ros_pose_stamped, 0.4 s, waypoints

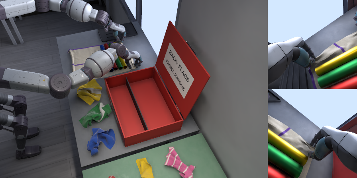R 1017 -91 21, 2 0 -100, 99 15 2, 27, tips 21 34 153, 29 81 155, 5 82 154. L 1001 189 44, 2 1 -100, -100 0 -2, 0, tips 21 -53 151, 29 -68 154, 6 -65 152. Base. Camera 635 -1239 1254, 20 59 -78, 95 -32 0
right_pose: {position: {x: 1.0166, y: -0.0908, z: 0.0213}, orientation: {x: 0.653, y: 0.757, z: 0.009, w: 0.007}}
right_gripper: {position: 0.0274}
right_thumb: {thumb_x: 0.0207, thumb_y: 0.0337, thumb_z: 0.1533}
right_index: {index_x: 0.0295, index_y: 0.0813, index_z: 0.1547}
right_middle: {middle_x: 0.0054, middle_y: 0.0817, middle_z: 0.1545}
left_pose: {position: {x: 1.0012, y: 0.1890, z: 0.0442}, orientation: {x: -0.707, y: 0.708, z: -0.006, w: 0.010}}
left_gripper: {position: 0.0000}
left_thumb: {thumb_x: 0.0214, thumb_y: -0.0532, thumb_z: 0.1509}
left_index: {index_x: 0.0290, index_y: -0.0680, index_z: 0.1540}
left_middle: {middle_x: 0.0056, middle_y: -0.0650, middle_z: 0.1524}
base: {forward: 0.0000, left: 0.0000, turn_left: 0.000}

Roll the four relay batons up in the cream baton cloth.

right_pose: {position: {x: 1.0156, y: -0.0914, z: 0.0183}, orientation: {x: 0.655, y: 0.756, z: 0.010, w: 0.009}}
right_gripper: {position: 0.0000}
right_thumb: {thumb_x: 0.0225, thumb_y: 0.0531, thumb_z: 0.1485}
right_index: {index_x: 0.0295, index_y: 0.0690, index_z: 0.1513}
right_middle: {middle_x: 0.0064, middle_y: 0.0754, middle_z: 0.1524}
left_pose: {position: {x: 1.0018, y: 0.1890, z: 0.0437}, orientation: {x: -0.707, y: 0.708, z: -0.005, w: 0.010}}
left_thumb: {thumb_x: 0.0248, thumb_y: -0.0760, thumb_z: 0.1408}
left_index: {index_x: 0.0290, index_y: -0.0504, index_z: 0.1465}
left_middle: {middle_x: 0.0063, middle_y: -0.0589, middle_z: 0.1493}
base: {forward: -0.0001, left: 0.0000, turn_left: 0.000}
